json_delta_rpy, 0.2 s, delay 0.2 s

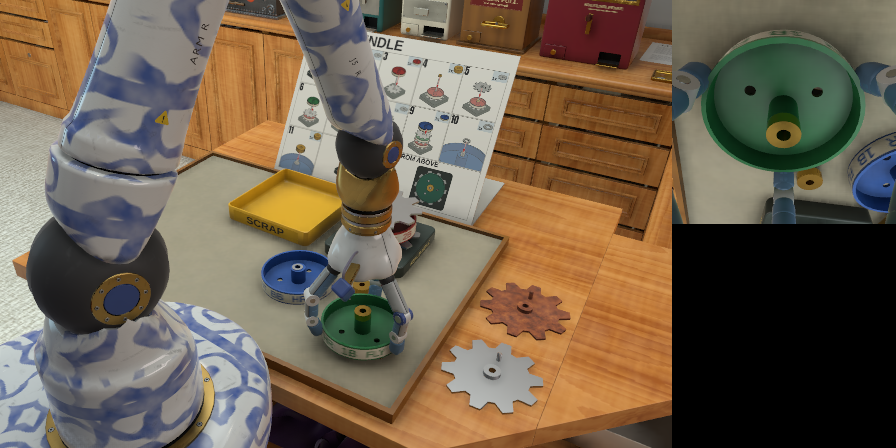R 362 -71 38, 0 0 -100, 21 98 0, 104, tips 0 -61 147, 52 30 147, -52 30 147. Base. Camera -165 -411 572, 69 50 -53, 59 -80 1

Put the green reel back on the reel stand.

{"arm": {"position": {"x": 2.2, "y": 1.2, "z": 22.8}, "grip": 0.63}}
